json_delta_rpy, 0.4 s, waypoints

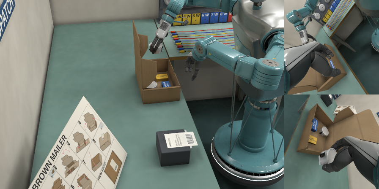R 569 -138 898, 28 -19 -94, 54 84 -1, 57, tips 15 10 124, 21 79 125, 4 86 126. L 457 137 902, 18 0 -98, -1 100 0, 52, tips 15 -13 125, 21 -80 126, 4 -80 126. Base. Camera 844 1412 1753, -10 -80 -59, -99 13 -1

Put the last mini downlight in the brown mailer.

{"right": {"position": {"x": 24.8, "y": 88.1, "z": -1.3}, "rotation": {"roll": 0.4, "pitch": 0.1, "yaw": 1.6}, "grip": 0.44, "thumb": {"thumb_x": 0.5, "thumb_y": 12.3, "thumb_z": -0.9}, "index": {"index_x": -0.3, "index_y": -6.2, "index_z": -0.7}, "middle": {"middle_x": -0.3, "middle_y": -8.6, "middle_z": -1.2}}, "left": {"position": {"x": 0.3, "y": 0.0, "z": -0.2}, "thumb": {"thumb_x": 0.1, "thumb_y": -0.1, "thumb_z": 0.0}, "index": {"index_x": 0.0, "index_y": -0.1, "index_z": 0.0}, "middle": {"middle_x": 0.0, "middle_y": -0.1, "middle_z": 0.0}}}
